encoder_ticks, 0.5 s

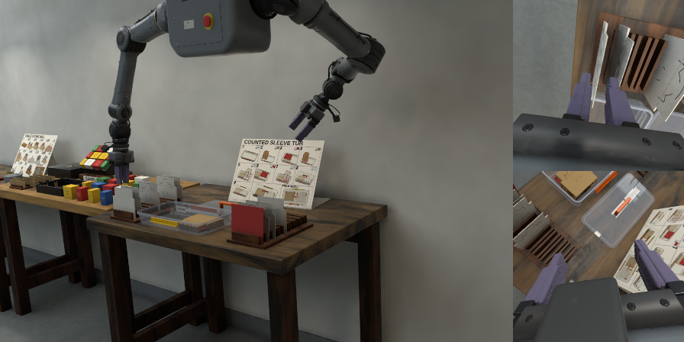R joints 55 15 -76 75 -70 8 -12, 390 72 1142, -39 56 -74, 53 79 32, 94. L joints -9 84 -90 74 5 10 9, -28 666 965, -6 -1 -100, 99 14 -6, 22. Torso joints 748. Base. Camera -1108 -1337 1398, 66 73 -19, 73 -68 -6
2675,2218,1178,2896,1247,2138,1907,94,1949,2998,1028,2894,2103,2159,2150,22,748,0,0,2048

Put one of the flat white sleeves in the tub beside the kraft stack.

2675,2218,1178,2896,1247,2138,1907,94,1949,2933,1033,2814,2098,2173,2150,22,748,0,0,2048
